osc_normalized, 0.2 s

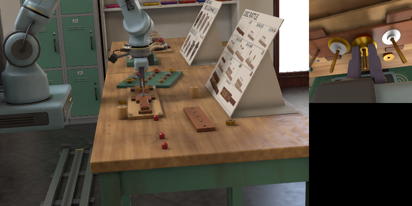R 441 -1 54, 0 0 -100, -1 -100 0, 12. Base. Camera 392 -1677 405, 5 97 -25, 100 -7 -6

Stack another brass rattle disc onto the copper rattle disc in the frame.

[0.003, 0.001, -0.049, 0.000, 0.000, 0.000, 1.00, 0.000, 0.000, 0.000]
